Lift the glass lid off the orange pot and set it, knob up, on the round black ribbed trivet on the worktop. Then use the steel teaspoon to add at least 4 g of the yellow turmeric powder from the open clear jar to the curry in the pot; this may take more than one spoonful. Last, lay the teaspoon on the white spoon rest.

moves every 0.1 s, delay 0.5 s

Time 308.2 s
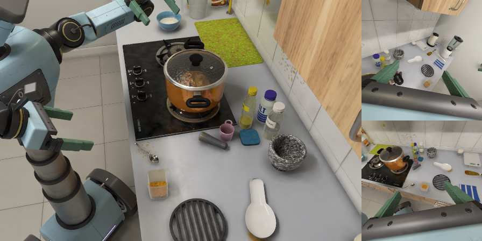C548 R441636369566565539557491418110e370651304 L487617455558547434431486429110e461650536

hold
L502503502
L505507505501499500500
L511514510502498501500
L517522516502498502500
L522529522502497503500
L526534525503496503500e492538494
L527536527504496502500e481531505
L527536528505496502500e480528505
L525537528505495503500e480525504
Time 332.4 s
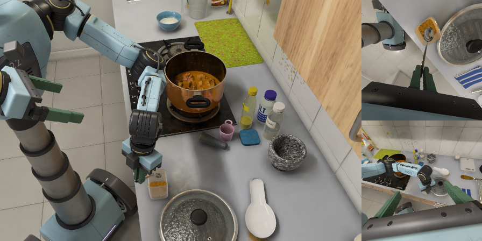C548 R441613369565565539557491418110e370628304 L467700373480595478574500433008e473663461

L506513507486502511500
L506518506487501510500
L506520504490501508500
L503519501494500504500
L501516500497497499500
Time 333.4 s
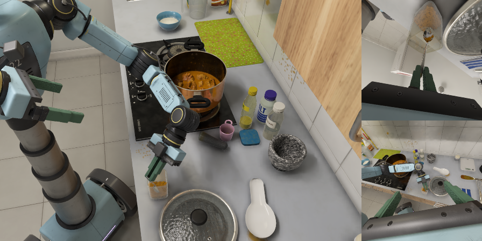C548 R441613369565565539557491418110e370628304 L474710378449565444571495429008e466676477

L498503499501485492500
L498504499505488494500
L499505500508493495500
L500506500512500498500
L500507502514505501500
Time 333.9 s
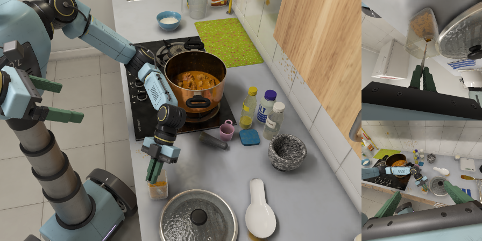C548 R441613369565565539557491418110e370628304 L474713378474569432585483450008e462679487

L500505502514509504500
L500503503513511505500
L500502502511511505500
L500501501508509504500
L498499499508506501500
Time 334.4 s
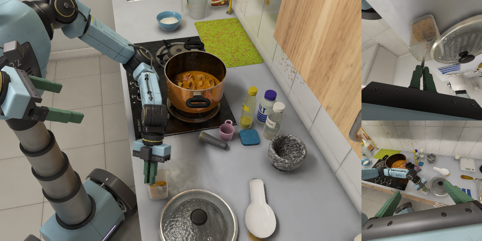C548 R441613369565565539557491418110e370628304 L473715378488579440588481457008e463678483

L496497496509504497500
L493495492511503494500
L492494490514503492500
L492494490515502490500
L492495490514501489500
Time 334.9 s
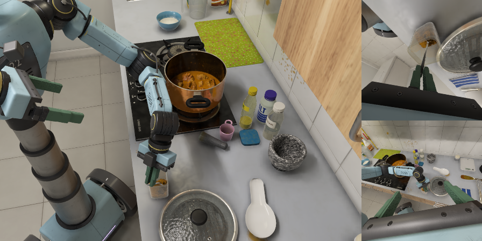C548 R441613369566565539557491418110e370628304 L473717379474588460580497440008e468673472

L493498491514500489500
L493500492513500489500
L494501493514500489500
L494500493514500489500
L495495493514500489500
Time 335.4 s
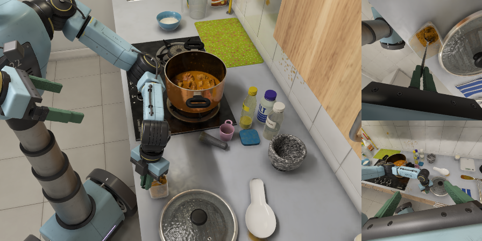C548 R441613368565565539557491418110e370628304 L469715375486598483577500436008e469668457

L495490493513500489500
L497486495511500491500e495481473
L498487497509500493500e499479480
L499492499e500487489
L499498500502500499500e499496496
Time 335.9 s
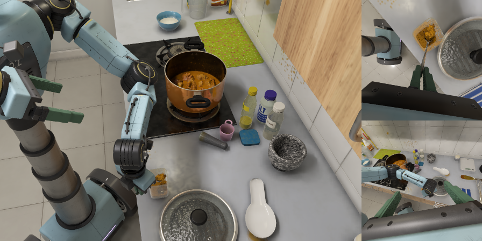C548 R441613369565565539557491418110e370628304 L466715371507599508577500436008e464663440

hold
hold
hold
hold
hold
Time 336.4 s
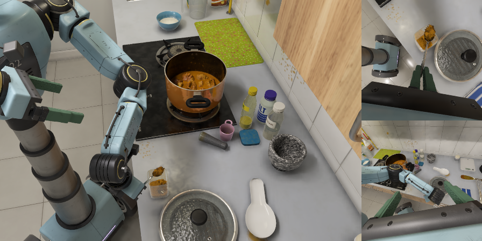C548 R441613368565565539557491418110e370628304 L464710369520595523577500436008e463656431

L503497505e507494505
L506493512500499500500e514489511
L512486523501498499500e523480520
L516482533501498499500e529471527
L520478540502497500500e530465532
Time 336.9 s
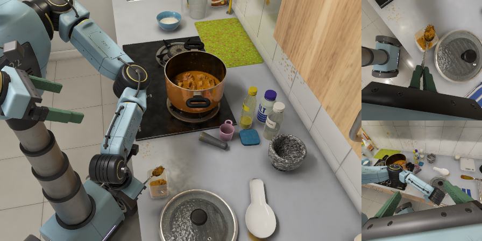C548 R441613369565565539557491418110e370628304 L464710369520595524577500436008e463656431

L521476544502497500500e528461536
L522475545502497499500e524459537
L522474546502497499500e519467541
L522475546502497500500e514476542
L522476546502497500500e511472544
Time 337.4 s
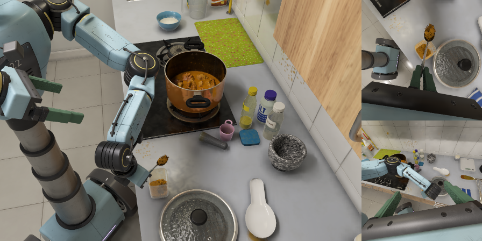C548 R441613369565565539557491418110e370628304 L470704380521595525578499438008e475644442

L522479546500497500500e507476545
L522482546498497501500e504484552
L523486546496496503500e500490555
L523489547495496504500
L524488546494497504500
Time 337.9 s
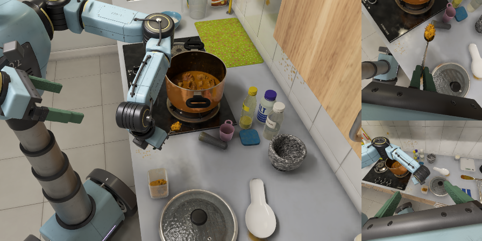C548 R441613369566565539557491418110e370628304 L482691404520594529582500442008e485627464

L523490547493497504500
L522490545492497504500
L521490543492497504500
L519490538490498505500
L517490533487498507500
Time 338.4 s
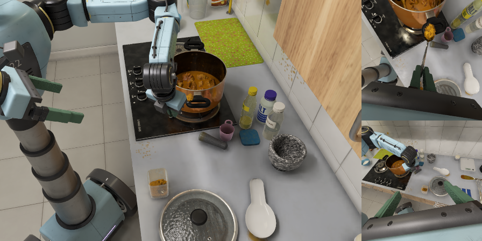C548 R441613369566565539557491418110e370628304 L495683429514596523585500447008e485621493

L515490529485498508500
L514489527484498508500
L512489525484499508500
L511490523484499508500
L511492521483499508500
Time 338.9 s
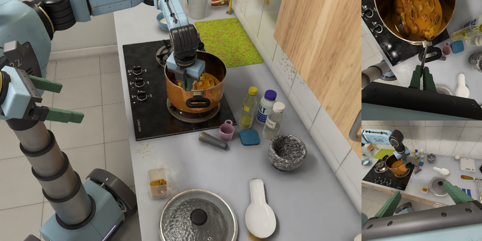C548 R441613369565565539557491418110e370628304 L507677450505600507587499451008e475621518

L510494519483499508500
L508496517483499508500
L507497515483500508500
L507497515483500508500
L507496515484500509500
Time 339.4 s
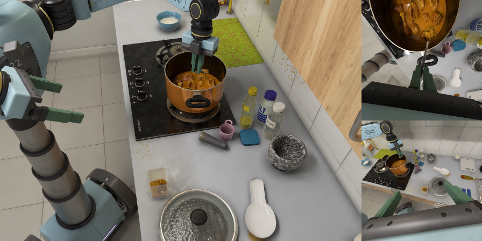C548 R441613369565565539557491418110e370628304 L515671464489597477589499454008e467622530

L507496515484500509500
L507497514484500508500
L507497514484500507500
L506496513486500507500
L504497509490500505500
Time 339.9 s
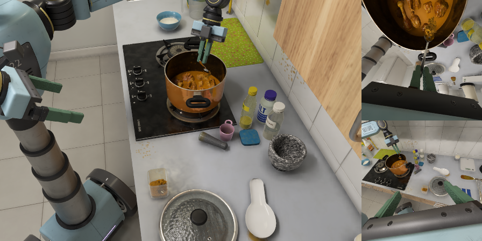C548 R441613369566565539557491418110e370628304 L520669473475582448589499455008e466623531

L502498505494500503500
L501499502497500502500
L500500500
L498500497502500499500
L496499494505501497500
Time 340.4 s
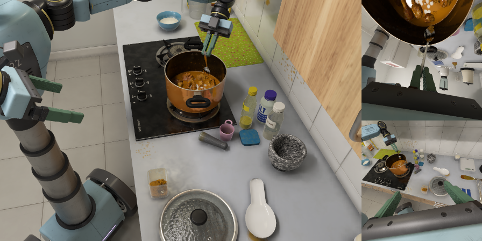C548 R441613369566565539557491418110e370628304 L524667480464560429589500454008e470627526

L494498489508501496500
L492497483512501494500
L490496479514502492500
L489496477515502492500
L488497475516502492500
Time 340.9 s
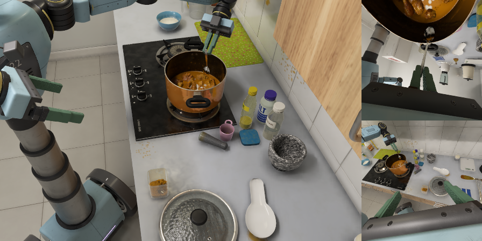C548 R441613369565565539557491418110e370628304 L524666480463558428589500454008e469626527

L486499471515502492500
L483502465514502492500e504495496
Re499499499 L481505460513502493500e508495491
L479507456512502493500e513496485
L478509455511502493500
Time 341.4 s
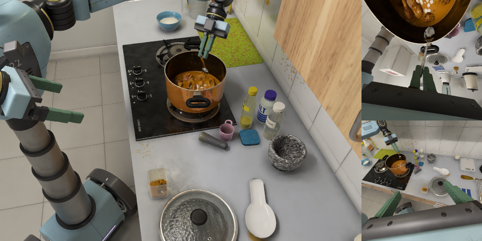C548 R441613369565565539557491418110e370628304 L518665470470578445588499452008e466623531

L478509454511502493500
L478509454512502494500
L478508454512502494500
L477508454511503494500e523496455
L478511454509502494500e521496451
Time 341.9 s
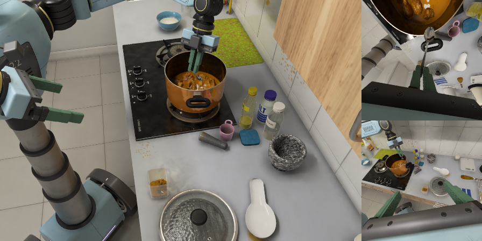C548 R441613369565565539557491418110e370628304 L507667450481593467586499448008e471621525

L479513455508502495500e518498449
L478517456506502496500e514502449
L479520456503502497500e510505451
L479522455502502498500e507507452
L479522455502502499500e504507451
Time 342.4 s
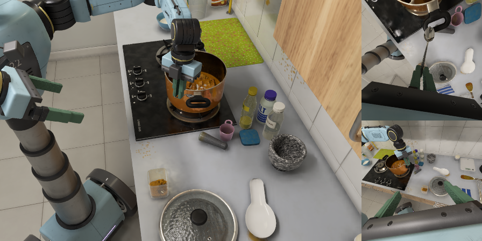C548 R441613369565565539557491418110e369628304 L494672426492599488583500444008e482620503

L479522456501502499500
L479523456501502499500
L480523456501502499500
L480523457501502499500
L482524461500502499500
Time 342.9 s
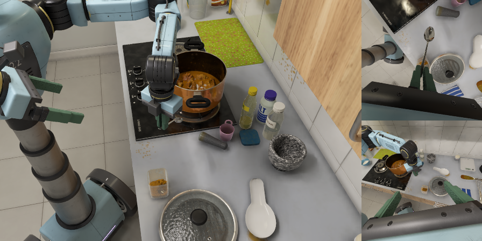C548 R441613369565565539557491418110e370628304 L482682402498600497581500442008e487622476

L483524468500503500500
L489519478499503500500
L493513487
L497506495
L499502499
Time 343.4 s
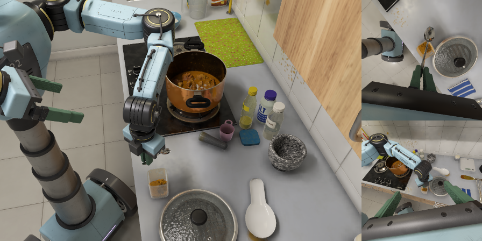C548 R441613369565565539557491418110e370628304 L470695379499600500579501439008e482630451

hold
hold
L502499501496499503500
L503498502492498506500e507500520
L504498504489496509500
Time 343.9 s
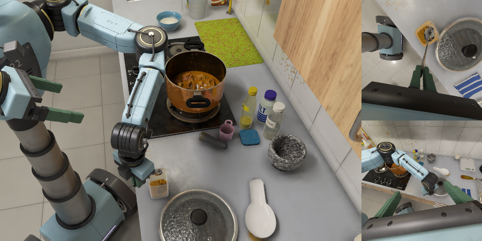C548 R441613369565565539557491418110e370628304 L465702371499600499577500436008e479634444

L505497505487495511500
L505497505486495511500
L506497505486496511500
L505500506486496511500
L505501507486496511500
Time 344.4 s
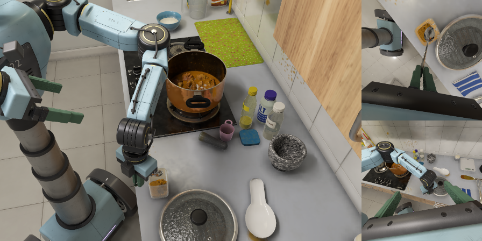C548 R441613369566565539557491418110e370628304 L467701371491599489579500439008e481635451

L506503507485497511500
L506504508485498511500
L505507509485497510500
L505510508485497510500
L504515508486497510500
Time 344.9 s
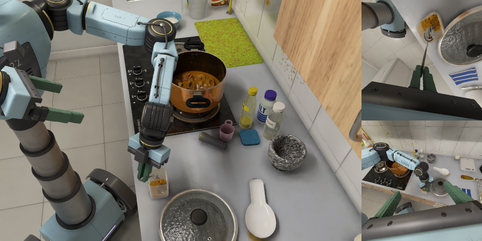C548 R441613369565565539557491418110e370628304 L470700374473589463584503445008e484642469

L503520508488498509500
L501521505493499506500
L500518502498502503500
L499511501503507502500
L498507502507512503500
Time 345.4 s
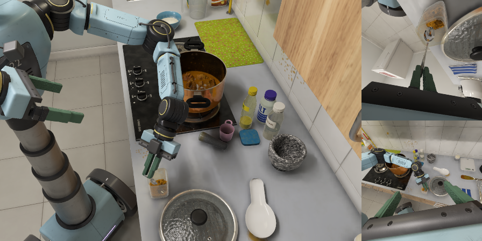C548 R441613369565565539557491418110e370628304 L473705378459569440585506448008e480654484

L498504501508516503500
L499504500508517503500e504493464
L499503499508517503500
L499503499509516501500
L499504499508512497500
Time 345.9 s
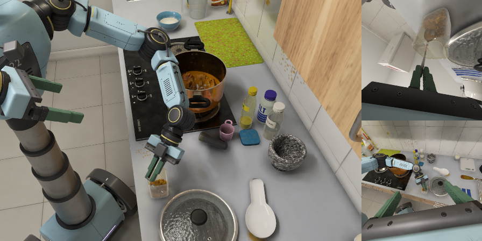C548 R441613369566565539557491418110e370628304 L473712380449564443580511441008e477659481

L501505499508508493500
L502506500506501489500
L502506500504495486500
L502505501501491486500
L502503501498489487500
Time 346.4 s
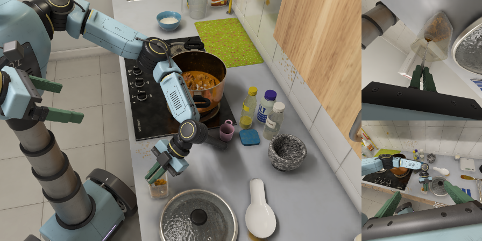C548 R441613368565565539557491418110e370628304 L473714379436570470560522423008e477656462

L502502501497490489500
L501500500498492491500
L499499497501494492500
L497497494505495492500e504488493
L494495491509497491500e504484481
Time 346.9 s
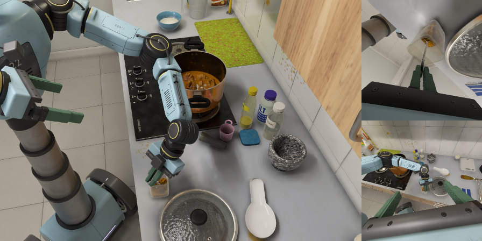C548 R441613369565565539557491418110e370628304 L473717380456584469571512431008e480653468

L493494489511498490500
L493494489513499489500
L493495490514499489500
L493498490514500490500
L494500491515500490500
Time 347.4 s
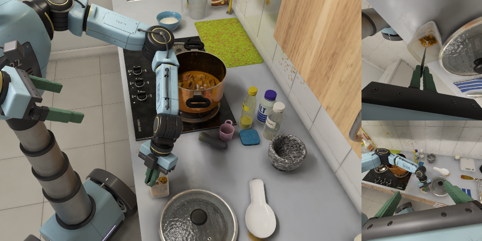C548 R441613369565565539557491418110e370628304 L472716378474591469579502439008e482648468

L495500492515500489500
L494500493514500489500
L494496493514500489500
L495490493514500490500
L497487495512500492500e485488471
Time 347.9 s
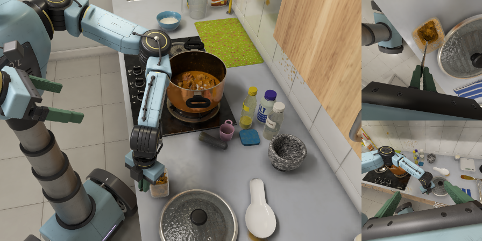C548 R441613369565565539557491418110e370628304 L468715373493600493580501440008e479642449

L498487497509500493500
L499492499505500496500
hold
hold
hold
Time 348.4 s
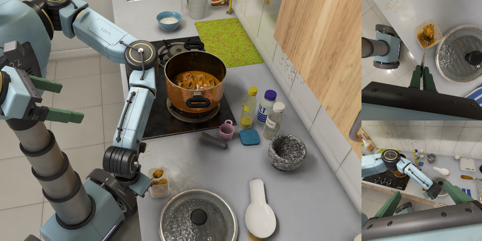C548 R441613368565565539557491418110e370628304 L465712369513598518580500440008e470637431

hold
hold
L500499501
L503497506
L506493512501500500500
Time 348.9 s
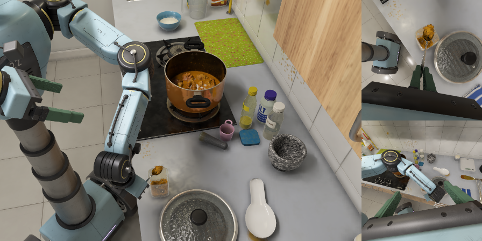C548 R441613369565565539557491418110e370628304 L465710369516596522580500441008e468636428

L511487523501499499500
L516482533502498499500
L520478540502498499500
L521476544502497499500e521479541
L521475545502497499500
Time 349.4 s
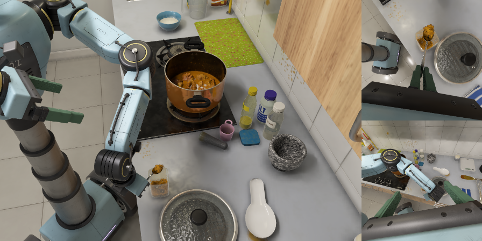C548 R441613368566565539557491418110e370628304 L466709372516596522580500440008e470635430

L521475545503497500500
L521476545502498500500
L522477545501498499500
L522479546500498500500
L522482546499497501500e502486550
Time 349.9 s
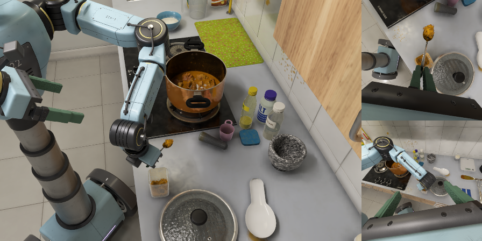C548 R441613369565565539557491418110e370628304 L477697392518595525583500444008e482626450

L522486546496497503500
L522489547495497504500
L522489547494497504500
L523490547493497504500
L522490545492498504500e483498551
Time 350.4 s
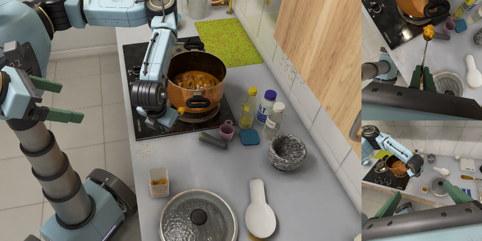C548 R441613369566565539557491418110e370628304 L489686416516595526585500447008e486619475

L521490543492498504500
L518490538490498505500
L516491533487498507500
L515489529485498508500
L514489527484499508500
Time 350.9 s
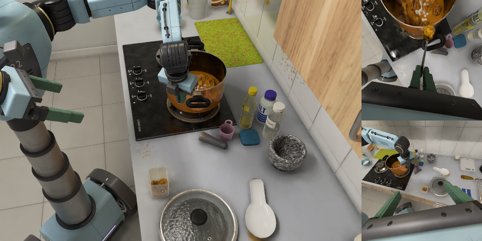C548 R441613369565565539557491418110e370628304 L502680441508599514587500452008e481618506

L512489525483499508500
L511491523483499508500
L510492521484499508500
L510494519484499508500
L508495516483500508500
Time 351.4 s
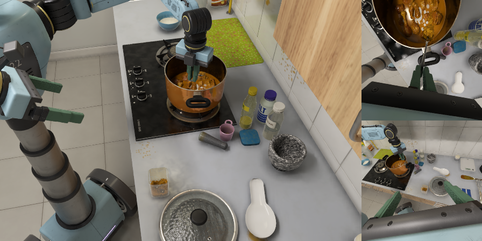C548 R441613369565565539557491418110e370628304 L512674458494599490589500454008e471619525

L507497515483500508500
L507497515483500508500
L507497515484500508500
L507496515484500508500
L507496514484500508500
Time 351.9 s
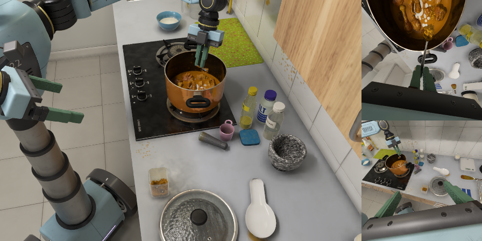C548 R441613369565565539557491418110e370628304 L517670468479589460589500455008e466621531

L507496514484500508500
L506497512486500507500
L505498509490500505500
L503498505494500503500
L501499503497500502500
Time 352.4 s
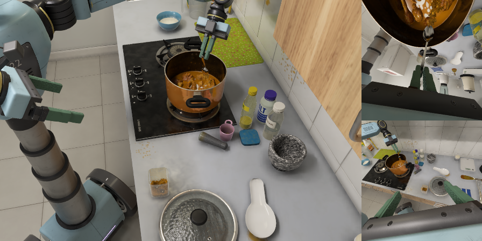C548 R441613369566565539557491418110e370628304 L522668477467569435589501455008e467623529

L499500500
L498498496502500499500
L496495491505501498500
L491492483508502496500
Re501500500 L487490475511502494500e489488514
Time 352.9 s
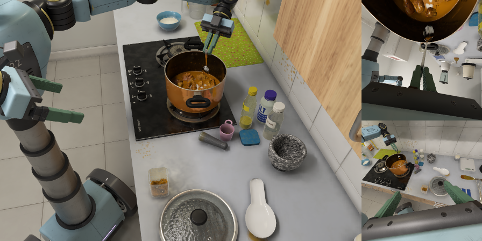C548 R441613369566565539557491418110e370628304 L524666481461554425589501454008e471626524

L484491466512502493500e491489511
L482494460512502493500
L480498455511502494500
L478501452509502495500
L477503451509503495500
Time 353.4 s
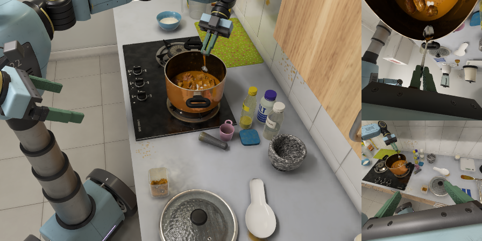C548 R441613369565565539557491418110e370628304 L520663474463564432588501453008e468623529

L477504452509502495500
L478503451509502495500e515492480
L478504451508502495500
L478507452508502495500
L478511454508502496500
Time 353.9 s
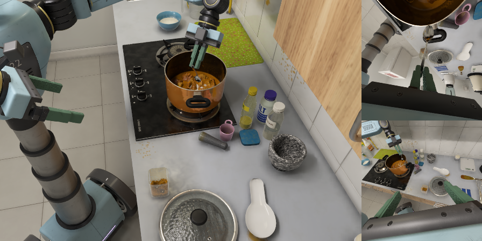C548 R441613369565565539557491418110e370628304 L508663451469580448586501449008e468621528

L478515454507502496500
L479520455507501495500e518494460
L479523456507501495500
L479524457507502495500
L479525457507502496500
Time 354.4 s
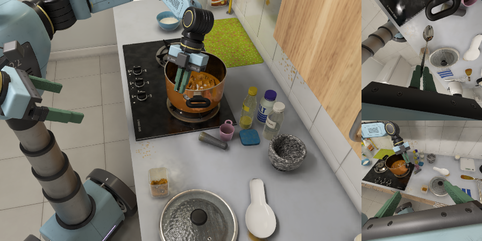C548 R441613369565565539557491418110e370628304 L495666425475589463584501446008e478617514

L480525457506501496500
L480525456506501495500e505500444
L479525457506502495500
L480525458507502495500
L481526460508501495500
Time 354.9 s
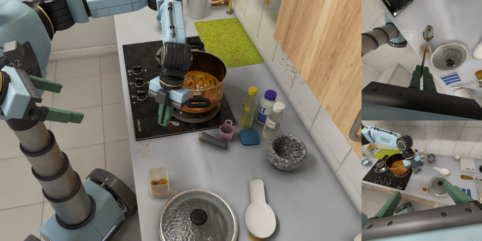C548 R441613369565565539557491418110e370628304 L483678402482595476583501444008e485617489

L483528465508501494500
L485528472508502494500
L490523481506502495500
L494516490504501496500
L498507496
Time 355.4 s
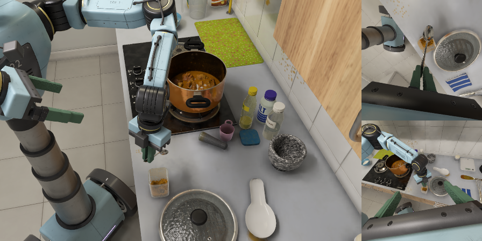C548 R441613369565565539557491418110e370628304 L471692380490599489581502442008e484620458

L499502499501500499500
hold
hold
L501499501496501503500e504499509
L502497503491501506500
